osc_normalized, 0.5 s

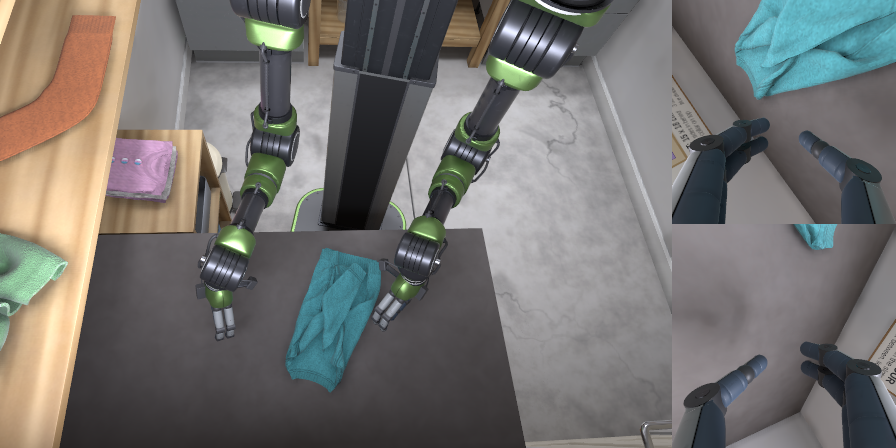R 546 -269 119, 53 6 -85, 70 54 47, 36, tips 0 -27 146, 12 26 147, -12 26 147. L 460 110 130, 56 -23 -80, -59 56 -58, 32, tips 0 25 146, 12 -24 147, -12 -24 147. Base. Camera 734 -39 1186, -42 -1 -91, -17 98 7

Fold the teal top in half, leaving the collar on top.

[0.004, 0.118, -0.012, -0.145, 0.190, 0.471, 0.43, 0.000, 0.000, 0.000, 0.000, 0.000, 0.000, 0.000, 0.000, 0.000, 0.128, 0.006, -0.011, 0.255, 0.084, -0.455, 0.47, 0.000, 0.000, 0.000, 0.000, 0.000, 0.000, 0.000, 0.000, 0.000, 0.000, 0.000, 0.000]
